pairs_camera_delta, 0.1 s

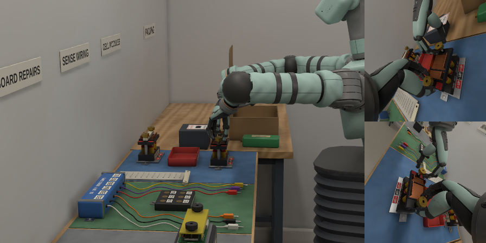R 137 34 2158, 3 97 22, -62 19 -76, 26, tips 14 21 104, 20 60 105, 5 59 105. L 125 55 2052, 3 98 20, 72 12 -68, 26, tips 12 -21 105, 20 -60 105, 5 -59 105. Base. Camera 588, -2 -98 -21

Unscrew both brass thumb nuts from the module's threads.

R: position x=+1 y=+0 z=-2 rotation rx=-0.1 ry=+26.0 rz=+6.0 grip=+3 thumb thumb_x=+0 thumb_y=-3 thumb_z=+0 index index_x=+0 index_y=+0 index_z=+0 middle middle_x=+0 middle_y=+0 middle_z=+0 | L: position x=-2 y=+0 z=+0 rotation rx=+0.8 ry=+26.5 rz=+5.7 grip=+3 thumb thumb_x=+0 thumb_y=+2 thumb_z=+0 index index_x=+0 index_y=-1 index_z=+0 middle middle_x=+0 middle_y=-1 middle_z=+0
